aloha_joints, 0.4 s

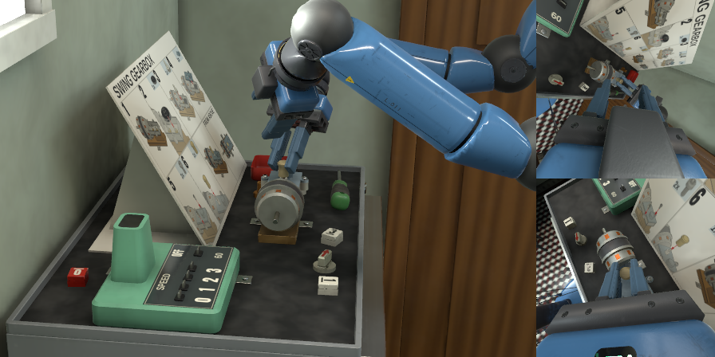R joints -4 30 69 39 -85 111, 652 -39 104, 17 63 -75, 96 -26 0, 19. L joints 6 27 97 42 -96 41, 648 130 239, 40 -63 -67, 36 -57 74, 52. Torso joints 845. Base. Camera 428 1333 596, 17 -92 -35, -98 -18 2
[0.112, 0.468, 1.694, 0.734, -1.670, 0.720, 0.55, -0.067, 0.530, 1.212, 0.673, -1.486, 1.934, 0.21, 0.845, 0.000, 0.000, 0.000]

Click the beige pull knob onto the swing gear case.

[0.111, 0.467, 1.695, 0.734, -1.670, 0.720, 0.55, -0.066, 0.529, 1.213, 0.674, -1.485, 1.934, 0.45, 0.845, 0.000, 0.000, 0.000]
